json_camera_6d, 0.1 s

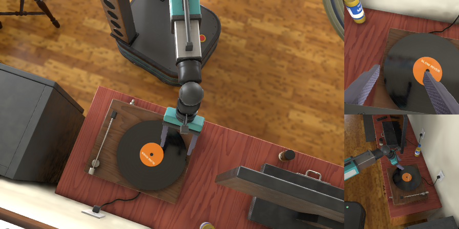R 15 117 1227, -16 67 72, -95 -29 6, 90. Camera 1410, 1 -23 -97
{"arm": {"position": [0.015, 0.117, 1.227], "rotation": [-0.253, 0.677, -0.691, -0.954, -0.293, 0.062], "gripper": 0.090}}

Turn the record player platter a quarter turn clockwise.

{"arm": {"position": [0.015, 0.116, 1.225], "rotation": [-0.251, 0.677, -0.691, -0.954, -0.295, 0.058], "gripper": 0.090}}
